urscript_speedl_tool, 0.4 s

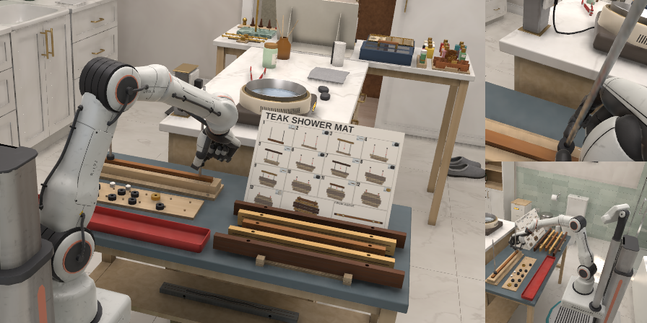R -72 771 1670, -32 94 11, 36 1 93, 7, tips 25 45 154, 26 84 156, 9 64 89, -14 61 79, -32 59 72. Base. Camera 856, 3 41 91, 100 -7 0

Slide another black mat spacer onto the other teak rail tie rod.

speedl(in_tool([-0.027, -0.001, 0.071, 0.00, 0.00, 0.00]), a=5)
rq_move(255)
set_thumb([0.000, 0.000, 0.000])
set_index([0.000, 0.000, 0.000])
set_middle([0.000, 0.000, 0.000])
set_ring([0.000, 0.000, 0.000])
set_little([0.000, 0.000, 0.000])
set_base([0.000, 0.000, 0.000])
